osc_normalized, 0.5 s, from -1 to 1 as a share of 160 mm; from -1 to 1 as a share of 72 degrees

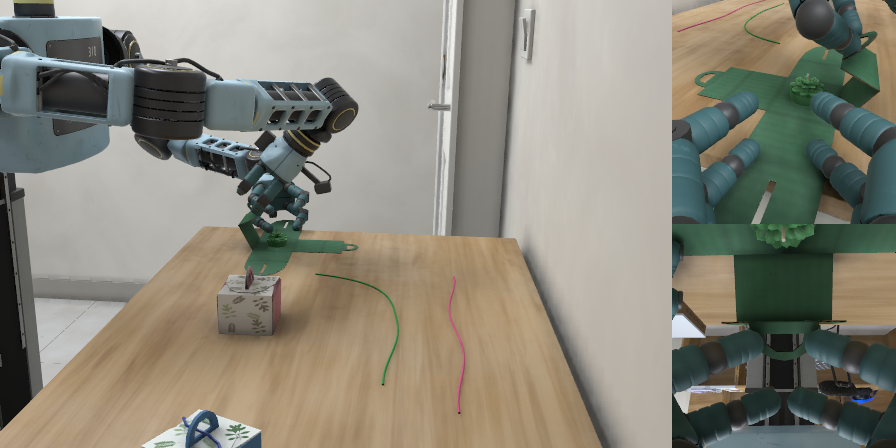R 384 8 918, -65 -3 -76, 4 -100 0, 22, tips 19 -19 110, 19 19 110, -19 10 106, -19 -10 106. L 433 90 877, 35 -91 -21, -93 -36 0, 32, tips 19 24 131, 19 -24 131, -19 -25 131, -19 24 131. Base. Camera 679 -1194 1237, -11 96 -27, 99 12 1

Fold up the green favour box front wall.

[-0.024, 0.000, -0.020, 0.000, 0.000, 0.000, 0.87, 0.000, -0.006, 0.002, 0.000, 0.006, 0.004, 0.000, 0.007, 0.005, 0.000, -0.008, 0.005, 0.000, 0.000, 0.000, 0.000, 0.000, 0.000, 0.43, 0.000, 0.000, 0.000, 0.000, 0.000, 0.000, 0.000, 0.010, -0.006, 0.000, 0.000, 0.000, 0.000, 0.000, 0.000]
